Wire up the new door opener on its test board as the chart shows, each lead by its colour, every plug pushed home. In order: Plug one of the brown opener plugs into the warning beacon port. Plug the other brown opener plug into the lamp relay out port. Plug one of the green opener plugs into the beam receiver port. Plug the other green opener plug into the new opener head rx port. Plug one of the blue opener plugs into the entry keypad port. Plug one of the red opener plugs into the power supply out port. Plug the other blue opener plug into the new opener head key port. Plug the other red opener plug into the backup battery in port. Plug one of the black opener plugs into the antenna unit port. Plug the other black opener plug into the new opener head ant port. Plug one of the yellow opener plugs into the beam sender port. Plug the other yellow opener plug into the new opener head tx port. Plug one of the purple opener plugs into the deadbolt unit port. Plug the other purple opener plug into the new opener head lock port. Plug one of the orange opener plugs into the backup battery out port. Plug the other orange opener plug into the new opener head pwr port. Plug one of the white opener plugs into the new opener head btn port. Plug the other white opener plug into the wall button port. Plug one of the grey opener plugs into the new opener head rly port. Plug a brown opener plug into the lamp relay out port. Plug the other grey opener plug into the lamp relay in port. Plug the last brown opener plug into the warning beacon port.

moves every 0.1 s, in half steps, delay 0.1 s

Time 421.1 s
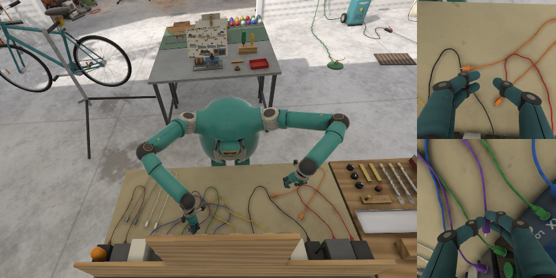C548 R451785356494599490553495415003t500489644i512505646m488512647e407698412 L583762397496597523600505499022t500520645i512481646m488481646e635699439

R498542502500512500500e506518492
R500538500500504500500t500512495i500488494m500486494
R500524500t500504498i500496498m500495498
R500508500t500499500i500501500m500501500
Rt500498500i500503500m500502500
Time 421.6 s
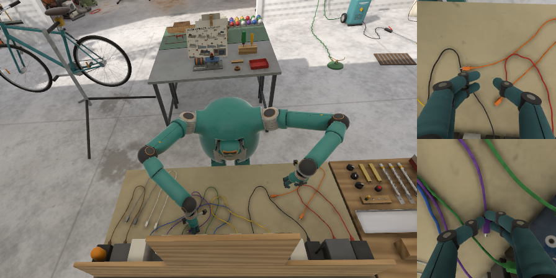C548 R451792356493599490548495412004t500488644i512505646m488513647e408702410 L583762397496597522600505499022t500520645i512481646m488481646e635699439

Rt500497500i500504500m500504500
R500504500t500496500i500505501m500504500
Rt500487500i500519501m500511500
Rt500484501i500526501m500512500
Rt500489501i500519500
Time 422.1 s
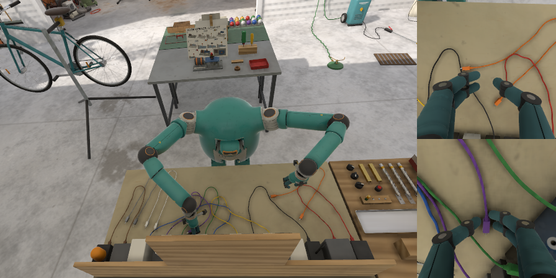C548 R450793356493599490548495412029t500476645i512521647m488523647e408702410 L583762397496597523600505499022t500520645i512481646m488481646e635699439

Ri500508500
Ri500499500
Ri500498500
hold
Rt500499500
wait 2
R500476500
R500450500t500504500i500496500m500495500
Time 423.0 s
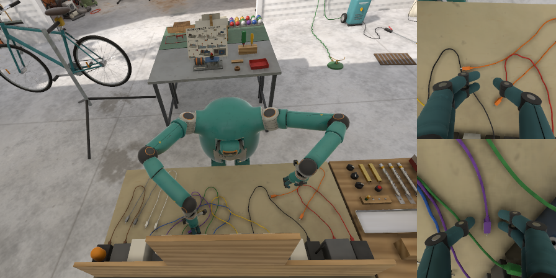C548 R450793356493599491548495413040t500471645i512528646m488528647e407701411 L583762397496597523600505499022t500520645i512481646m488481646e635699439

R500440500t500505500i500495500m500494500
R500448500t500505500
R500470500t500505500i500495500m500494500
Rt500505500i500495500
Rt500502500i500499500m500498500
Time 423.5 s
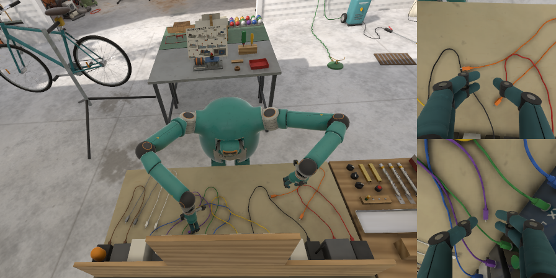C548 R451780356493599490548495413028t500477645i512522646m488521647e406696413 L583762397496597523600505499022t500520645i512481646m488481646e635699439

Rt500508498i500494499m500493498
Rt500503499i500498500m500497499
Rt500507498i500494499m500494498
Rt500497501i500501501m500503501
hold
hold
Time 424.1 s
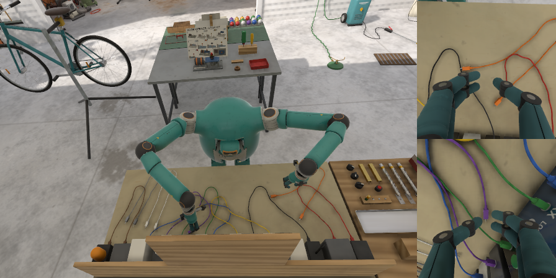C548 R451780356493599490548495412017t500483644i512517646m488516646e406696413 L583762397496597523600505499022t500520645i512481646m488481646e635699439

R496518496500504500500i500501500
R494538494500508500500e506514492
R494544494500508500500e508516490
R496540494500506500500e506518492
R498538498e504520492
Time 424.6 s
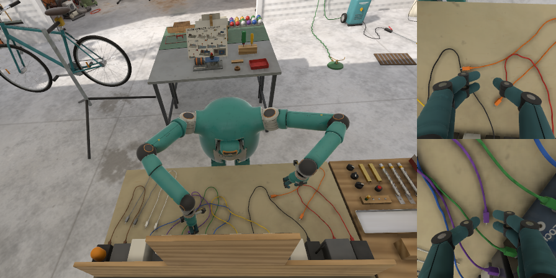C548 R449788355493599491544495410022t500480645i512519647m488519647e408700411 L583762397496597523600505499022t500520645i512481646m488481646e635699439

R498534500e504516494
R500522500
hold
hold
Rt500503501i500496500m500495500
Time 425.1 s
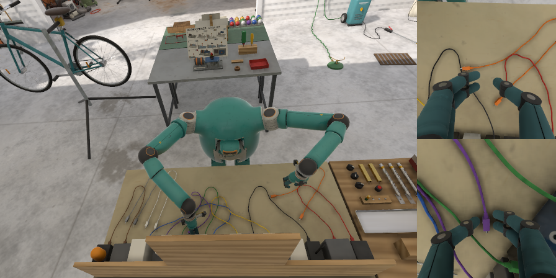C548 R449793355493599491543495410022t500480645i512519647m488519647e408702410 L583762397496597523600505499022t500520645i512481646m488481646e635699439

Rt500504501i500495500
Ri500495500m500494500
Rt500505500i500495500m500494500
Rt500506500i500495500m500494500
Rt500506500i500495500m500494500
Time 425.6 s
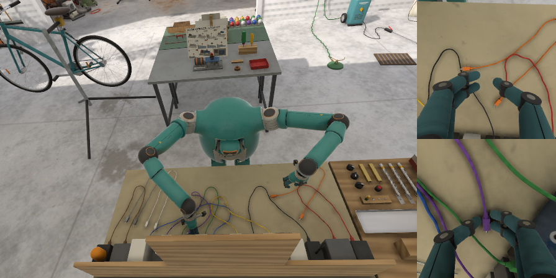C548 R449793355492599491543495410012t500483646i512513647m488512647e408702410 L583762397496597523600505499022t500520645i512481646m488481646e635699439

Rt500501500i500495500m500499500
Ri500495500
Rt500503499i500499500m500497499
Rt500508497i500497498m500493497
Rt500513495i500493496m500490496
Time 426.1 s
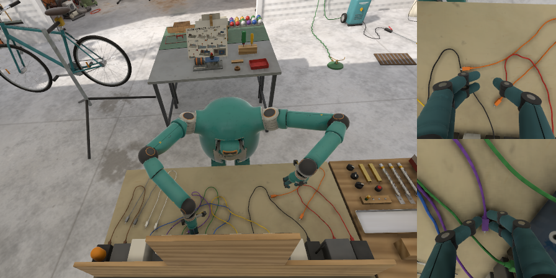C548 R449793355493599491543495410009t500484646i512509647m488510647e408702410 L583762397496597523600505499022t500520645i512481646m488481646e635699439

Rt500516494i500490496m500488495
Ri500491496
hold
hold
R500482500t500520491i500487494m500484493
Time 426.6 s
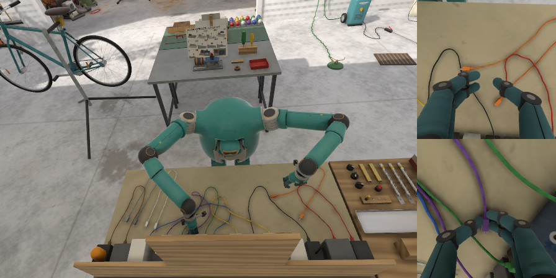C548 R449793355493599491543495410006t500486645i512508646m488510647e408702410 L583762397496597522600505499022t500520645i512481646m488481646e635699439

R500456500500496500500t500522490i500485493m500482492
R504442498498480498500t500521489
R510446500500460498500t500521489
R514464500500444500500
R516482498500436500500e498494502
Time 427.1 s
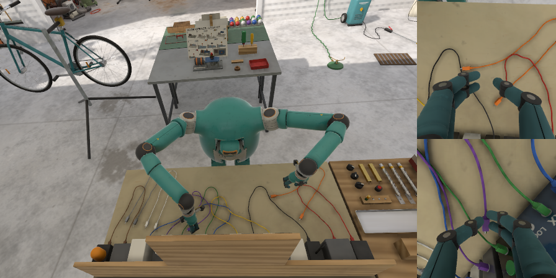C548 R451781355496599489566494425005t500487645i512508646m488510647e405698413 L583762397496597522600505499022t500520645i512481646m488481646e635699439

R514490498502434500500e500498500
R516490498500434500500e498504500
R516490496500434500500e498506500
R514498496502434500500e502510496
R516504482502436500500e510516490
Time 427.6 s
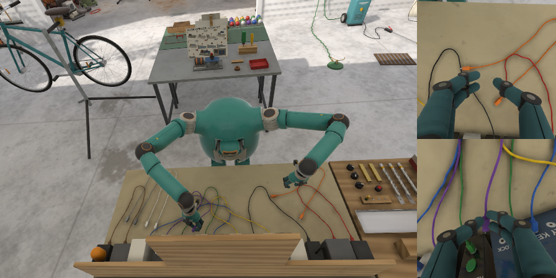C548 R456779354503599490598495479005t500487645i512508646m488510647e405699413 L583762397496597523600505499022t500520645i512481646m488481646e635699439

R513510468500442500500e520522481
R509518462500464500500
R503520460500484500500
R499512476
R500504492
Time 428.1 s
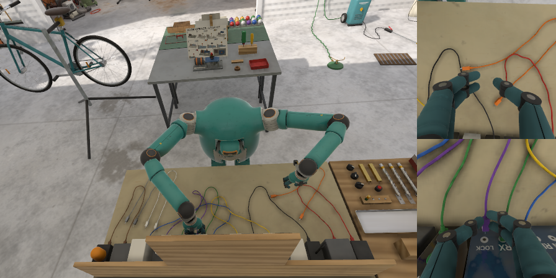C548 R458782345506600493599495509005t500487645i512508646m488510647e411705408 L583762397496597523600505499022t500520645i512481646m488481646e635699439

hold
R500502500498500500500
hold
hold
hold
R498498494502500500500
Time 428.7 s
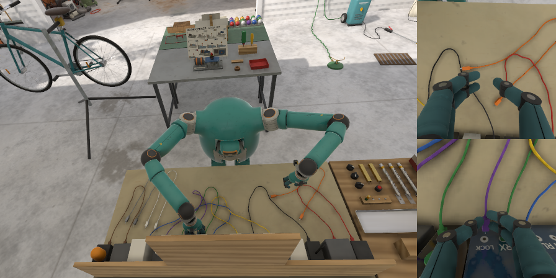C548 R458783345506599492599495509005t500487645i512508646m488510647e411705408 L583762397496597523600505499022t500520645i512481646m488481646e635699439

R498498486504500500500
R500500484504502500500
R500502484
R500502488
R500502490
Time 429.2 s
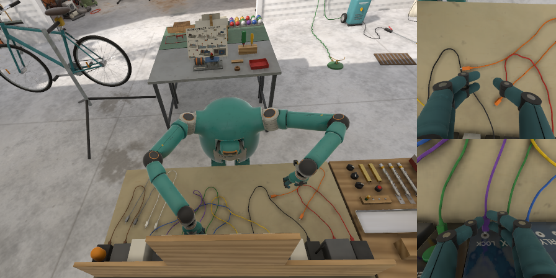C548 R457783341506600494600495508005t500487645i512508646m488510647e414707406 L583762397496597523600505499022t500520645i512481646m488481646e635699439

R500502490
R500500486
R499500480
R499500474
R497500476
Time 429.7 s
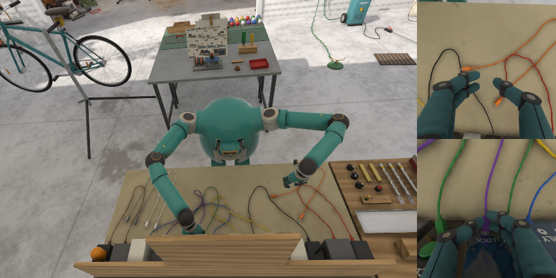C548 R457783339506600495600495508004t500488645i512508646m488511647e417708404 L583762397496597522600505499022t500520645i512481646m488481646e635699439

hold
hold
R500500496
R500500504t500520490m500481491
R500500504t500514493i500491495m500487493
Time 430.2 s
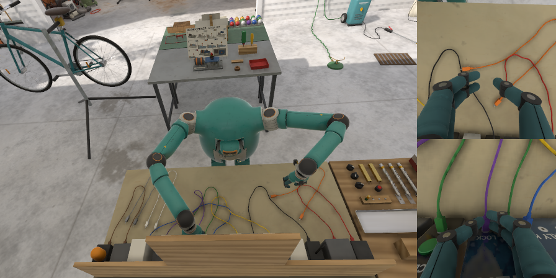C548 R457782339506600494600495508005t500488645i512508646m488511648e416708405 L583762397496597522600505499022t500520645i512481646m488481646e635699439

Rt500503498i500502499m500498497
R500500502t500495501i500509501m500506499
Rt500494501i500510501m500506499
Rt500494501m500506500
Ri500504500m500503500
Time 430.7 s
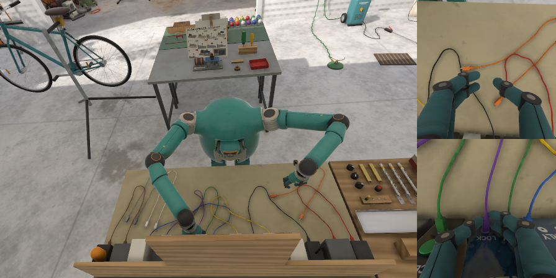C548 R457782339506600494600495508016t500483645i512516647m488516646e416708405 L583762397496597523600505499022t500520645i512481646m488481646e635699439

Rt500499500i500501500
hold
hold
R500478506e498482504 L508510484494512500500
R498458518e488468510 L517522464486526500500
R499452544e467460525 L527532445480538505500
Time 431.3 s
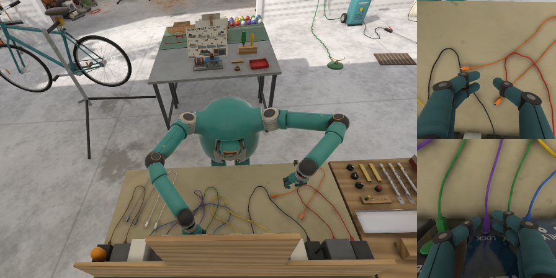C548 R457779340506600494600495508020t500481646i512518647m488518646e414704406 L584763394497598520600505492022t500520645i512481646m488481646e634699438

R494462574502500500500e449458537 L532538433476548507500
R474466593508502502500 L534536429474552509500
R455472605514504502500 L534532429476552511500
R445476607518506500500 L528524439480542509500
R439478606520506499500t500499500i500501500 L521514455484532506500
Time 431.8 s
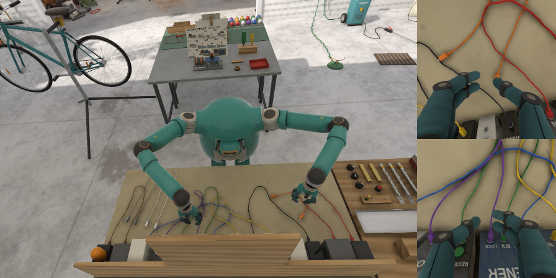C548 R450770363505600500600495505020t500481646i512518647m488518646e397695420 L593773376493600501585506448022t500520645i512481646m488481646e635704438

R437480604520506501500e440480570 L511506476490518504500
R439478604520506501500m500501500
R441478600520506499500
R442480593518506500500 L500498500
R454486575516504500500
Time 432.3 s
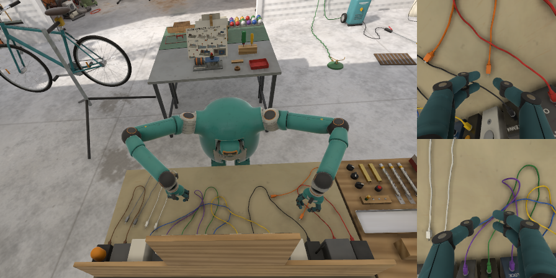C548 R434764392506599516600495498022t500480646i512519647m488519646e381693441 L595774371490599496579505439022t500520645i512481646m488481646e636705438

R469490551512502500500
R483494526
R494498508
hold
hold
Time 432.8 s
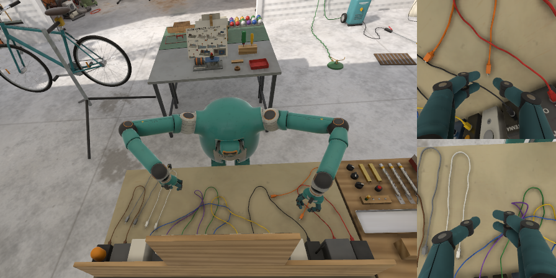C548 R428762401506597522600495497022t500480646i512519647m488519646e378693447 L595774371491599496579505439022t500520645i512481646m488481646e636705438

L500528500
L500558498500502502500
L500570498
L500568496e496516488
L500560498498502500500
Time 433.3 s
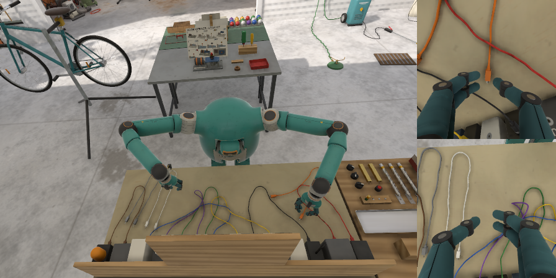C548 R428762401506597522600495497022t500480646i512519647m488519646e378693446 L595788371490599496578506438022t500520645i512481646m488481646e635709436

L500546500
L502528502500500500500
hold
Lt500497501i500504500m500505500
Lt500497501
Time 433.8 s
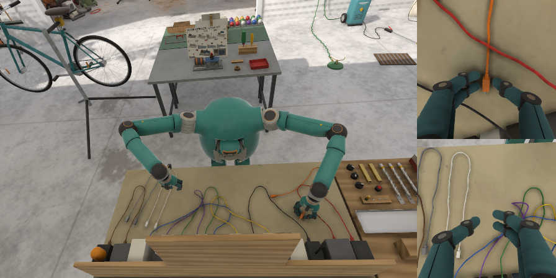C548 R428762401506597522600495497022t500480646i512519647m488519646e378693446 L595794371490599495578505438020t500518645i512481646m488482646e635711435

Lt500497501i500504500
Lt500495500i500505500m500505500
L496506502t500495500m500505500
Lt500495500i500505500m500505500
Lt500499500i500505500m500501500
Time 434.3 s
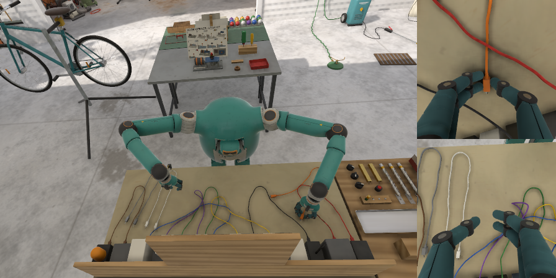C548 R428762401506597522600495497022t500480646i512519647m488519646e378693446 L595794370490599495578505438010t500515646i512488646m488488647e635711435

Lt500501500i500505500
Lt500498500i500501500m500502500
Lt500493498i500502499m500506498
Lt500488495i500505497m500509496
Lt500485494i500509496m500511496
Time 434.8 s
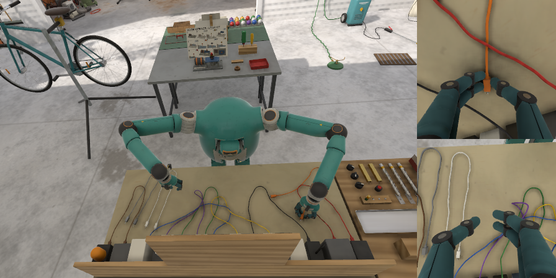C548 R428762401506597522600495497022t500480646i512519647m488519646e378693446 L595794370490599495578505438007t500514645i512490646m488489647e635711435

Lm500511496
hold
hold
L498484502t500482491i500513494m500515493
L500464502t500480490i500515493m500517492
L506446492500492500500t500480490
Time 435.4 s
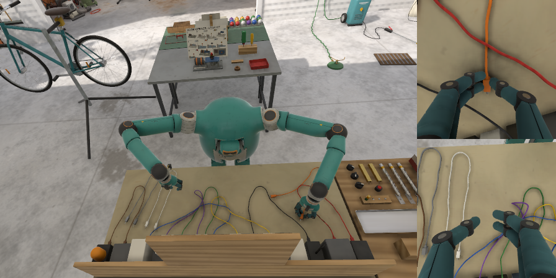C548 R428762401506597522600495496022t500480646i512519647m488519646e378693446 L595791370490599496578505438006t500512645i512491646m488489647e635710435

L514444482500482500500t500480490
L529454461500466500500
L543470443502452500500
L546484433502448500500
L542492431500452500500
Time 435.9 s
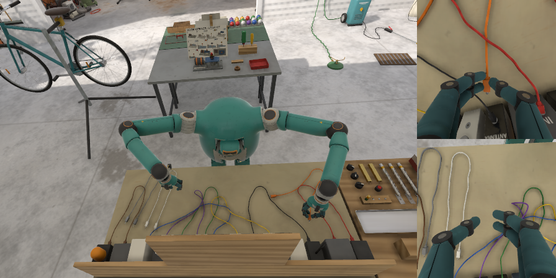C548 R428762401506597522600495496022t500480646i512519647m488519646e378693446 L602780360491599494593506463005t500512645i512491646m488489647e632708432

L530502437498464500500e475508463
L519510446498478500500e473508463
L509516454500488498500
L503518462
L501512478
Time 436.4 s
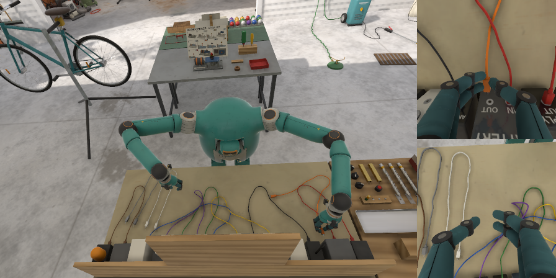C548 R428762401506597522600495497022t500480646i512519647m488519646e378693446 L609782345493599492599506488005t500512645i512491646m488489647e625712421

L500504494498500500500
hold
hold
hold
hold
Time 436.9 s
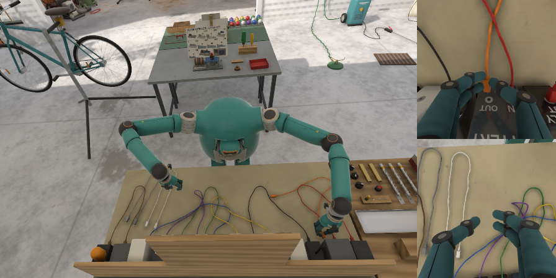C548 R428762401506597522600495497022t500480646i512519647m488519646e378693446 L609783343493599491599506488005t500512645i512491646m488489647e625712421

L502502492
L504502484502500500500
L502502482
L500500482
L500500486
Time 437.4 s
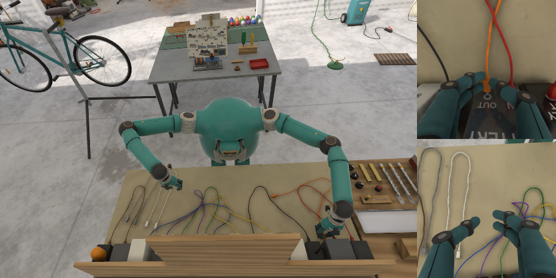C548 R428762401506597522600495497022t500480646i512519647m488519646e378693446 L609783340493599492599506488005t500512645i512491646m488489647e622714418

L500502490
L500502490
L500500486
L499500478
L499500474
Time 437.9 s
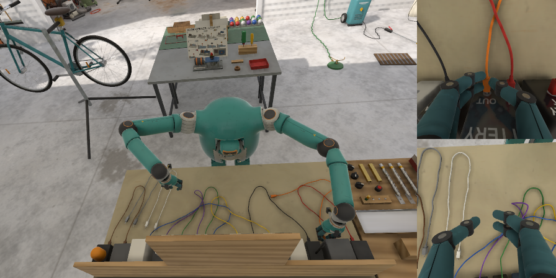C548 R428762402506597522600495497022t500480646i512519647m488519646e378693446 L609783338493600493599506488005t500512645i512491646m488489647e620715416

L497500476
hold
hold
hold
L500502494
L502500502
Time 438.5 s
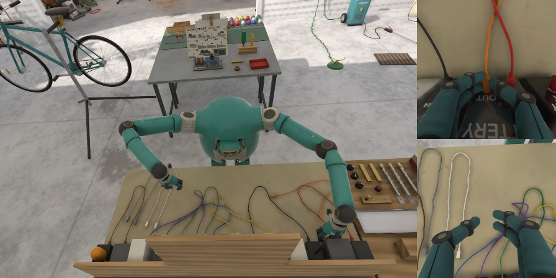C548 R428762402506597522600495497022t500480646i512519647m488519646e378693446 L609783336493600493599506488005t500512645i512491646m488489647e618716414

L502500502t500487494i500510496m500512495
Lt500498498i500500499m500502498
Lt500506501i500493501m500495500
L500502500t500507501i500492501m500494500
Lt500507501i500492501m500494500
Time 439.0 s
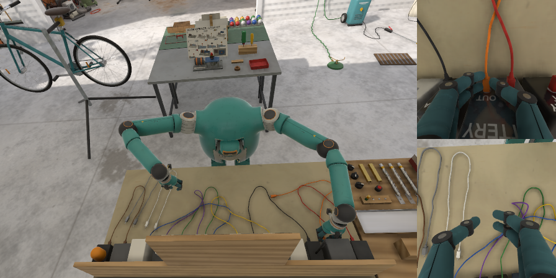C548 R428762401506597522600495496022t500480646i512519647m488519646e378693446 L609783337493599492599506488011t500515645i512487646m488486647e619715415

Lt500503501i500496500m500497500
Li500499500m500499500
Lt500499500
Lm500501500
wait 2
L500478508
L500458518
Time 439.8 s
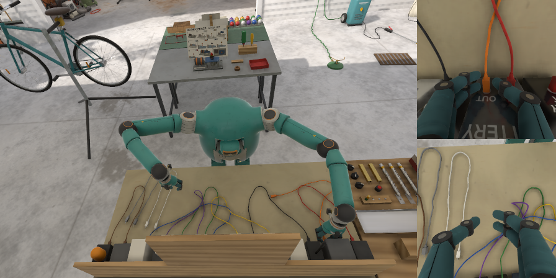C548 R428762401506597522600495496022t500480646i512519647m488519646e378693446 L609783337493599492599506488019t500519646i512482647m488483647e620714416

L499454544500502500500
L492464574500510500500e552462561
L468476589500530500500e550462567
L440488594500550500500t500501500m500499500
L424498592500562500500
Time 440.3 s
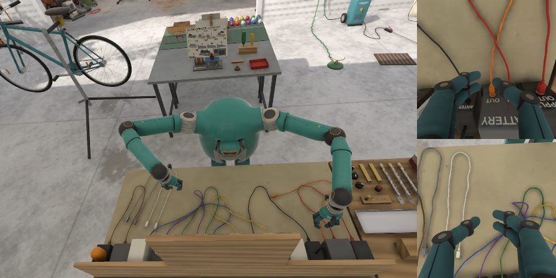C548 R428762401506597523600495497022t500480646i512519647m488519646e378693446 L604773354493599492596505472019t500519646i512482647m488483647e631706431

L422500586500566502500
L420502582500568502500
L420502582500568502500i500499500
L420504584502568502500
L420506582502566502500
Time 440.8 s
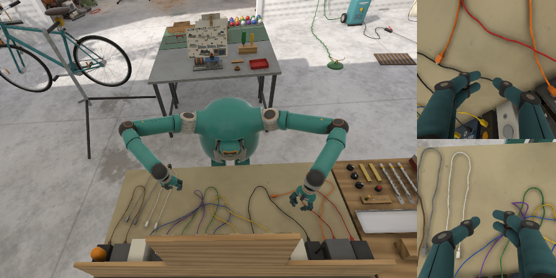C548 R428762401506597522600495496022t500480646i512519647m488519646e378693446 L582773378489599497561504421021t500520646i512482647m488482647e635704437

L424516580500562502500e496500492
L432528578500558502500m500499500e492502486
L450532561502544500500
L467528541502528500500
L485520520502514502500
